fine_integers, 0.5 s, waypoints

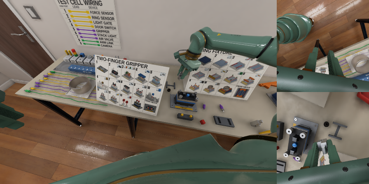R 473 -380 162, -3 8 -100, 100 9 -2, 22. L 304 295 296, 0 0 -100, 91 40 0, 25. Base. Camera 126 -19 553, 59 -15 -80, -25 -97 0
47317,-38022,16151,-20695,-22546,-620,2154,30416,29477,29628,-17133,-26298,22,2469,0,0,0

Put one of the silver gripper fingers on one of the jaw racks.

39726,-40427,16252,-12632,-26789,-587,0,30423,29476,29629,-17132,-26298,16,2469,-11,-4,0
